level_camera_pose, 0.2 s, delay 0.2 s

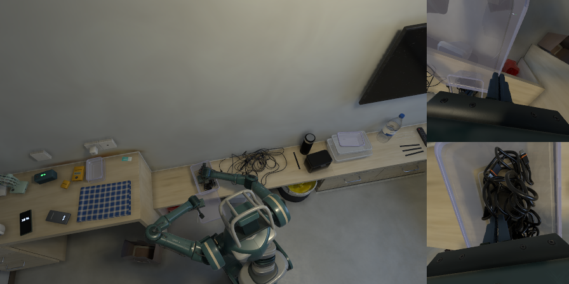R -206 1955 806, -20 97 14, 93 14 35, 4. L -231 1806 559, -4 99 14, -96 0 -29, 1. Base. Camera 1998, -6 86 50, 100 7 0
R448989452480597514593514535004 L442951390496599514404500471001 B500500500

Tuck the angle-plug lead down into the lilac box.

R449989453480597514593514535000 L442951390496599514404500471000
